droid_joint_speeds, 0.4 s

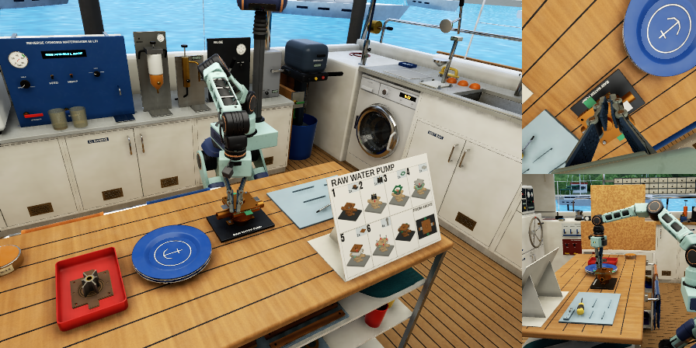R joints 50 52 45 65 -35 75 -164, 583 -281 112, 1 0 -100, -41 -91 0, 8. Torso joints 238. Base. Camera 1389 -648 745, -75 43 -50, 47 88 5

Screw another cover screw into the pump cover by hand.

[-0.20, -0.13, -0.45, 0.00, 0.38, -0.10, 2.02, 1.00, 0.000, 0.000, 0.000, 0.000]
